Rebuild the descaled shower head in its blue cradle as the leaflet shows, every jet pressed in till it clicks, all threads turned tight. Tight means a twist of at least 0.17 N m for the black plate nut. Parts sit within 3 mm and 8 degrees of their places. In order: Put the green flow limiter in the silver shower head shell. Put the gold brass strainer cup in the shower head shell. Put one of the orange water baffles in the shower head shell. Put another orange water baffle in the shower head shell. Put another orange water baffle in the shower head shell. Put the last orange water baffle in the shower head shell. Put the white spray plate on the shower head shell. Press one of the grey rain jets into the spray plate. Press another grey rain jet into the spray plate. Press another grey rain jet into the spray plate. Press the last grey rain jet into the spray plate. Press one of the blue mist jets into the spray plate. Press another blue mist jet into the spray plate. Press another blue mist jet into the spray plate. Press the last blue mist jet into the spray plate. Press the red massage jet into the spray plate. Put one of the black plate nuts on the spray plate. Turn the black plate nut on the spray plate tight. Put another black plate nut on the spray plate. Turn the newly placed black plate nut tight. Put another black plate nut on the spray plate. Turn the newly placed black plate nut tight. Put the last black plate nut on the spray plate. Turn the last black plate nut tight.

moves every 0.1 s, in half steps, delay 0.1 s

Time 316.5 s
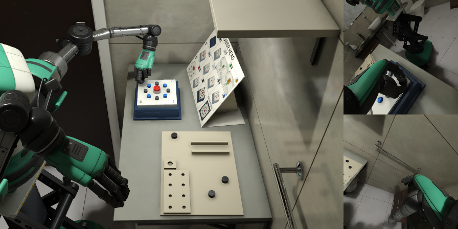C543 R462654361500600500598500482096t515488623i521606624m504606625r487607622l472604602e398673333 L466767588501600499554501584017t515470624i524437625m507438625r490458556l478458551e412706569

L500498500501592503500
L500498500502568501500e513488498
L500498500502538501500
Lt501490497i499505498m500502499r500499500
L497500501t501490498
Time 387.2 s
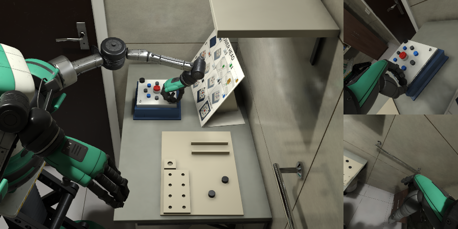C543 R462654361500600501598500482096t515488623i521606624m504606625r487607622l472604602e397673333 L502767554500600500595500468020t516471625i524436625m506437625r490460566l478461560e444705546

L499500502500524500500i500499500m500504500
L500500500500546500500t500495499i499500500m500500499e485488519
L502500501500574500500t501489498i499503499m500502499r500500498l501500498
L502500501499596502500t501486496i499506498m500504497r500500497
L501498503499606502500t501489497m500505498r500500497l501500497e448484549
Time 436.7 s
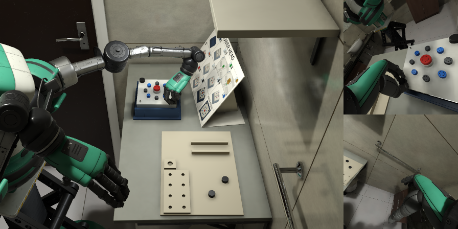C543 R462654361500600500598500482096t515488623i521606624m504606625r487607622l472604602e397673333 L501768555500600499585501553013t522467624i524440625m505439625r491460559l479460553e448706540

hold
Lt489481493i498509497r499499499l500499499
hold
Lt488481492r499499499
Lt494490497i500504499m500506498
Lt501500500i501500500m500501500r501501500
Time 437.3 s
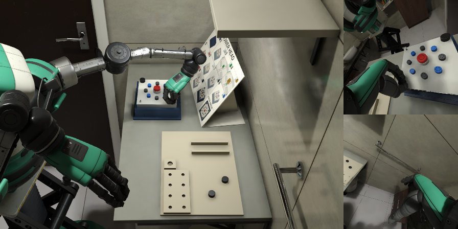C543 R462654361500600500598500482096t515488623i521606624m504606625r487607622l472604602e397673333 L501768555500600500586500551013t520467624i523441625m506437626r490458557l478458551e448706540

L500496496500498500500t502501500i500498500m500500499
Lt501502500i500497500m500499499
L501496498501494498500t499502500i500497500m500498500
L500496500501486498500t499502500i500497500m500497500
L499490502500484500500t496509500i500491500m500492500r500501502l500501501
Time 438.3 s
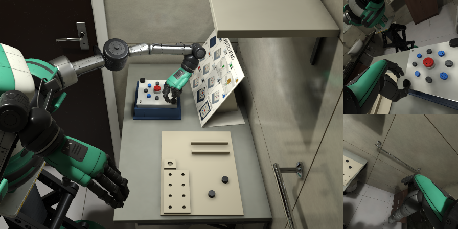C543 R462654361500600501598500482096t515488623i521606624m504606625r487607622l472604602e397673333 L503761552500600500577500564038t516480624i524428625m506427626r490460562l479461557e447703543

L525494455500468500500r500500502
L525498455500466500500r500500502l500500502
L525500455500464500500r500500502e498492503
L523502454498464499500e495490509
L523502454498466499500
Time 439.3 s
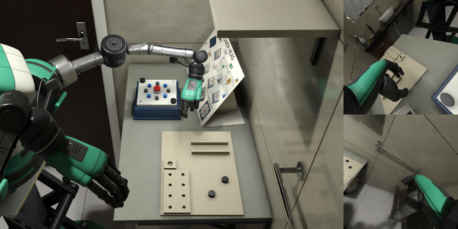C543 R462654361500600501598500482096t515488623i521606624m504606625r487607622l472604602e397673333 L516760527499600500525500597038t516480624i524427626m506427626r490460566l479461559e445701545

L523504454498464499500
L523506454499464497500
L525506455499466497500
L525506455500466500500
L524506452500466500500
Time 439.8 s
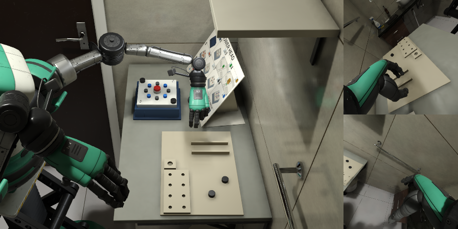C543 R462654361500600501598500482096t515488623i521606624m504606625r487607622l472604602e397673333 L523762515500600499492501600038t516480624i524427626m506427626r490460566l479461559e444700547

L523506454499466497500
L523506454499466497500
L523506454498466499500
L523508454500466500500
L525508455501466498500
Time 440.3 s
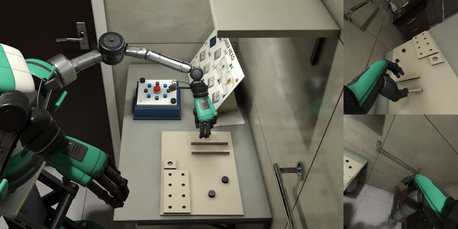C543 R462654361500600500598500482096t515488623i521606624m504606625r487607622l472604602e397673333 L529764502500600498462502592038t516480624i524427626m506427626r490460566l479461559e444699546

L526506453499466497500
L523508454499466497500
L522510455500464500500
L523508454500464500500
L526508453501466498500
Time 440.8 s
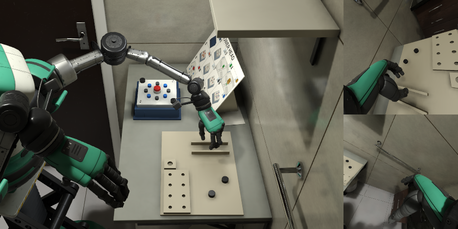C543 R462654361500600500598500482096t515488623i521606624m504606625r487607622l472604602e397673333 L536766490501600499434502575038t516480624i524427626m506427626r490460566l479461559e448696540

L526510453501466498500e520488463
L523510454500464500500e521494462
L523512454500464500500e522496457
L523512454499464497500e521494454
L523514454499466497500e521498450
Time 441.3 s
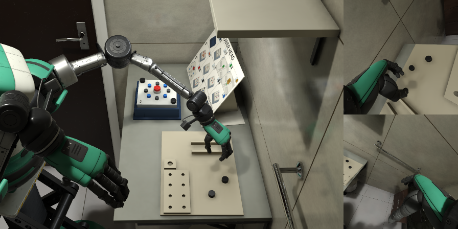C543 R462654361500600500598500482096t515488623i521606624m504606625r487607622l472604602e397673333 L543769477501600499414501551038t516480624i524427626m506427626r490460566l479461559e453694529

L524514452501466498500e523504442
L524516452500464500500e521508438
L523520455499466497500e518518443
L519528465499474497500e515528453
L513528477500482500500e509532468
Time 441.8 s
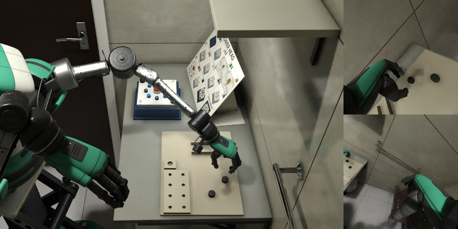C543 R462654361500600501598500482096t515488623i521606624m504606625r487607622l472604602e397673333 L549774465503600500403503523038t516480624i524427626m506427626r490460566l479461559e458698515

L505524491e503524486
L500512500e501512498
L499506502
L500500500
hold
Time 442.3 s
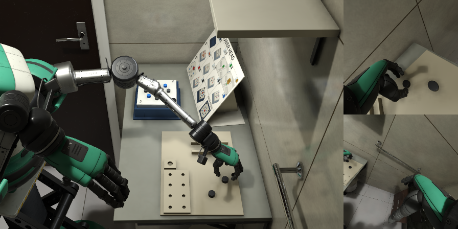C543 R462654361500600500598500482096t515488623i521606624m504606625r487607622l472604602e397673333 L550779463502600500401502517038t516480624i524427626m506427626r490460566l479461559e459702513

hold
hold
hold
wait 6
L498506503t500499500i500501500m500502499
L497514505501498498500t500494500i500504500m500504499r500500499l500500499
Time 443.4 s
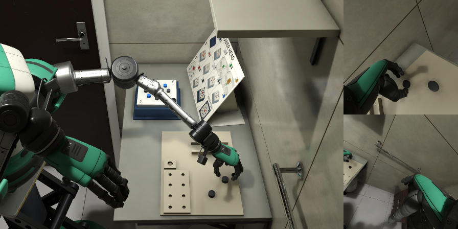C543 R462654361500600501598500482096t515488623i521606624m504606625r487607622l472604602e397673333 L550779463502600500402502517038t516480624i524427626m506427625r490460566l479461559e459702513

L496520503t500499500i500501500m500501500r500500501l501500500
L498522499t500494499i500504499m500503499r500500499l500500499
L500520500t499501500i500499500m500499500r500500501l500500501e499522502
L500514500i500499500e500522504
L499510502
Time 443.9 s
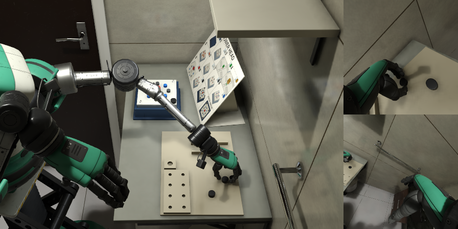C543 R462655361500600501598500482096t515488623i521606624m504606625r487607622l472604602e397673333 L550784464503600500401503516032t515477624i524429625m506429625r490460566l478461560e459706513

hold
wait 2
Lt500496500i500505500m500504500
L500502500500502500500
L500500500500500500500t500496500i500505500m500504500
Lt500496500i500505500m500504500
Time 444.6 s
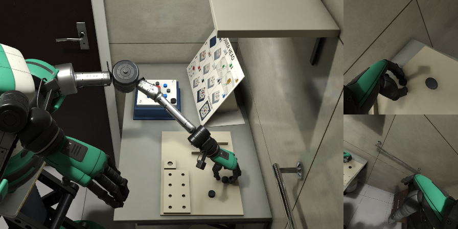C543 R462654361500600501598500482096t515488623i521606624m504606625r487607622l472604602e397673333 L550785464503600500401503517029t515476624i524433625m506432625r490460566l478461560e459706513

Lt500496500i500505500m500504500
L500502500498502499500t500496500i500505500m500504500
L500502500498500499500t500495500i500505500m500504500
L499502502500498500500t500494500i500505500m500504500
Lt500499500i500501500m500502501
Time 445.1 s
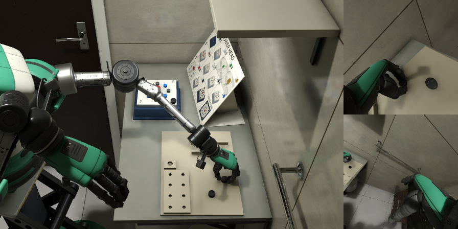C543 R462654361500600501598500482096t515488623i521606624m504606625r487607622l472604602e397673333 L550784464503600499401503516020t515473625i524439626m506437625r490460566l478461560e459706513

L502502501500502500500t501493498i499503499m500502499r500500499l500500499
Lt501488497i499506498m500504498r500500497l500500497
L500498500500500500500t502483495i498508497m500506497l501500497
L499490502r500500497
L500478504500498500500t501484495i498509497m500507497r500500497l501499498
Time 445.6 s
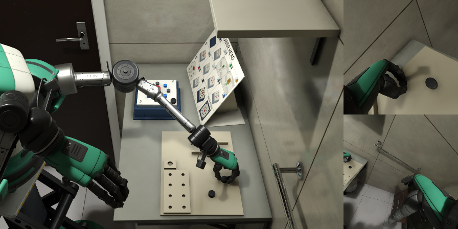C543 R462654361500600501598500482096t515488623i521606624m504606625r487607622l472604602e397673333 L550784464503600499401503517017t515471624i524440626m506439625r490460564l479461557e459706514

L494468515500496500500t501485496r500500497l501500498
L487464532500492500500r500500497l500500498
L479468555500488500500r500500497l500500498
L474470572500484500500e477462563
L467474585500480500500r500499497l500499498e471476573
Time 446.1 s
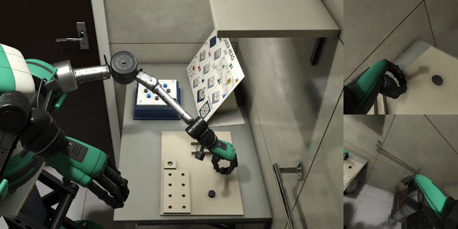C543 R462654361500600501598500482096t515488623i521606624m504606625r487607622l472604602e397673333 L546777472503600500401503509017t515471624i524440626m506439625r490460559l479460554e456699525

L463474592499478502500e465490579
L463476596499478502500
L465478597500478500500r500499499l500499498
L465480597502478501500
L462482598501476503500
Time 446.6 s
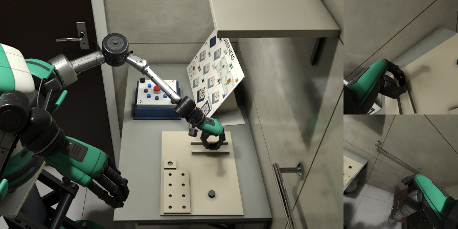C543 R462654361500600501598500482096t515488623i521606624m504606625r487607622l472604602e397673333 L537770497504600500401504489017t515471624i524440626m506439625r490459557l478459551e444696545

L463482596499476502500r499498499e447494558
L463482596500478500500e444504556
L463484596502478501500e440518554
L462486598502478501500e441520549
L464484599502478501500e443514541
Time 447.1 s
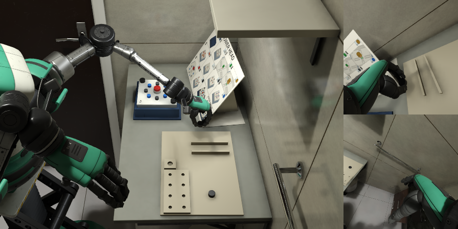C543 R462654361500600501598500482096t515488623i521606624m504606625r487607622l472604602e397673333 L527766523503600500405503469017t515471624i524440626m506439625r490457556l478458551e429699560

L463484596499476502500e443512537
L463486596499476502500
L462486598500478500500
L462488598502478501500
L462490598502476501500
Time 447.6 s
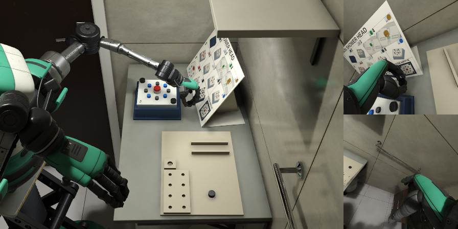C543 R462654361500600501598500482096t515488623i521606624m504606625r487607622l472604602e397673333 L517762549503600500414503449017t515471624i524440626m506439625r490457556l478458551e414703569

L465490597500476500500
L463490596500478500500
L464492594502478501500
L464496590502478501500
L469500577500482500500
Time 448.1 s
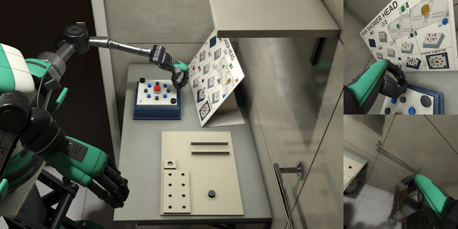C543 R462654361500600501598500482096t515488623i521606624m504606625r487607622l472604602e397673333 L507760575502600501426503432017t515471624i524440626m506439625r490457556l478458551e402707572

L475504566500484500500
L482512549500488500500e487512499
L488518534502492501500
L493518517
L497516505
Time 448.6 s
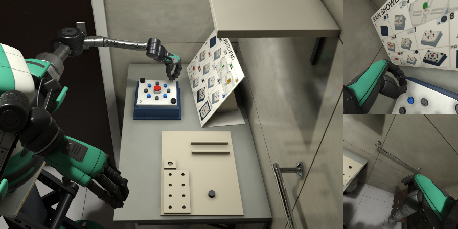C543 R462654361500600501598500482096t515488623i521606624m504606625r487607622l472604602e397673333 L502763589502600502435502424017t515471624i524440626m506439625r490457556l478458551e399709573

L500510500
L500504500
hold
hold
hold
hold
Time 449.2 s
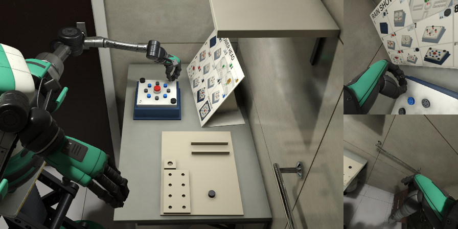C543 R462654361500600500598500482096t515488623i521606624m504606625r487607622l472604602e397673333 L501765589502600502435503424017t515471624i524440626m506439625r490457556l478458551e399709573

Lt500485496i499509497
L501498498
hold
hold
hold
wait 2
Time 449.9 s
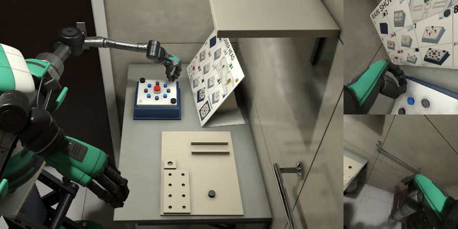C543 R462654361500600501598500482096t515488623i521606624m504606625r487607622l472604602e397673333 L502765589502600502434503424017t514471624i525440625m506439625r490457556l478458551e399709573

hold
L504500497
L505502496
L504506497
L500508500
L499510502
L499508502
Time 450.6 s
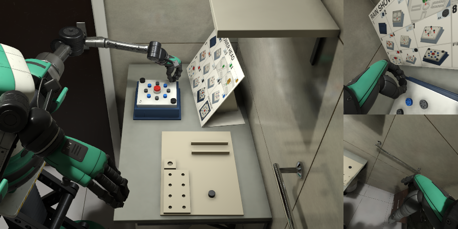C543 R462654361500600501598500482096t515488623i521606624m504606625r487607622l472604602e397673333 L502766589502600502434503425016t514471624i525440625m506439625r490457556l478458551e400709572

L500504500t502485496
hold
hold
L500500500497510501500
L500500500496524503500
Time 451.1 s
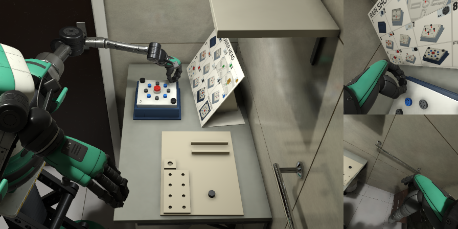C543 R462654361500600501598500482096t515488623i521606624m504606625r487607622l472604602e397673333 L502767589502600501433502426016t514471624i525441625m506439625r490457556l478458551e400709573

L500500500498538503500
L500500500499550502500
L498500499497568501500
L498500499497580501500e484510500
L498500499500586500500
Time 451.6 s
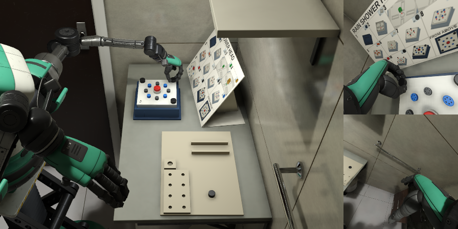C543 R462654361500600501598500482096t515488623i521606624m504606625r487607622l472604602e397673333 L502767589500600499405499470016t515471624i525441625m506439625r490457556l478458551e395711573

L498502499500586500500
L498502499499586502500
L498502499499588502500
L497502501500590500500
L497500501498588499500
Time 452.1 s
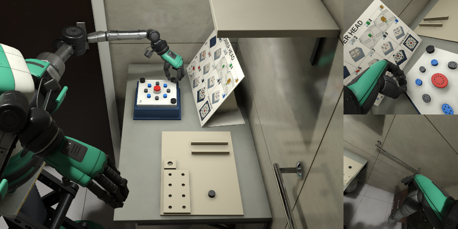C543 R462654361500600501598500482096t515488623i521606624m504606625r487607622l472604602e397673333 L502767589499600500412499547016t515471624i525441625m506439625r490457556l478458551e407706571

L500500500498576499500e597486460
L501500498500562500500
L500500496499538502500
hold
hold
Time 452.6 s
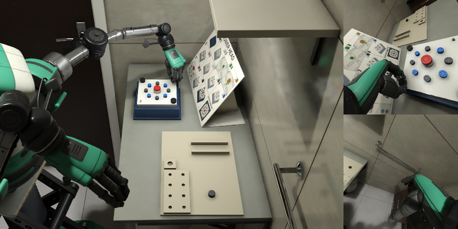C543 R462654361500600500598500482096t515488623i521606624m504606625r487607622l472604602e397673333 L502767589500600500441500581016t515471625i525441625m506439625r490457556l478458551e425706563

L499500497
Lt501487496i498506498m500505498
L499500502t500495499i499502499m500502499
L498500503500496500500t500501500i500499500m500499500
L498500503500478500500t500501500i500499500m500499500
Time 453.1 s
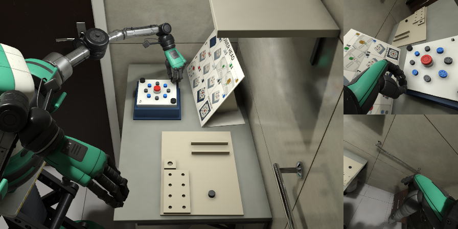C543 R462654361500600501598500482096t515488623i521606624m504606625r487607622l472604602e397673333 L502767589500600499440500580018t515472625i524440625m506439625r490457556l478458551e425705563

L498498503502456501500t500502500i500499500m500498500
L498500503502430501500t500502500i500498500m500498500
L499500502503412499500t500505500i500494500m500495500r500500501l500500501
L500498500502408497500i500490500m500492500r500502504l500501504
L503496499502412497500t500502500i499491500m500492500r500501503l501503504
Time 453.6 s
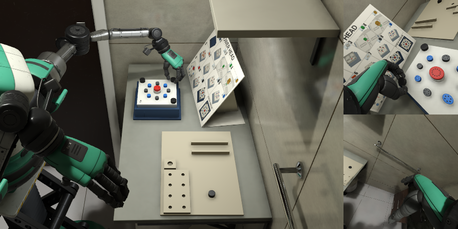C543 R462654361500600501598500482096t515488623i521606624m504606625r487607622l472604602e397673333 L502767589499600500404499529029t515477625i525433625m506432625r490458557l478459552e402707572

L501498498501414498500i499496500m500497500r500502506l500501504
L501500498501416498500l500500502
L501500498501416498500r500500504l500500502
L502500501501412498500r500500502l501500502
L502500501500406500500r500500502
